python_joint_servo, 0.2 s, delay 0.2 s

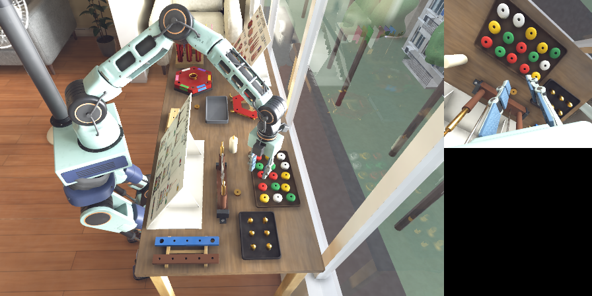R joints -2 54 -48 89 44 59 -88, 514 -265 116, -1 0 -100, 50 -87 -1, 43. Torso joints 375. Base. Camera 140 -758 921, 27 60 -75, 92 -39 2
arm.servo_j([-0.035, 0.946, -0.832, 1.545, 0.776, 1.022, -1.539])
arm.gripper.move(0.043)
torso.move(0.375)
base.move(0.000, 0.000, 0.000)

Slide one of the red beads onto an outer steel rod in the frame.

arm.servo_j([0.024, 1.084, -0.803, 1.416, 0.844, 1.011, -1.340])
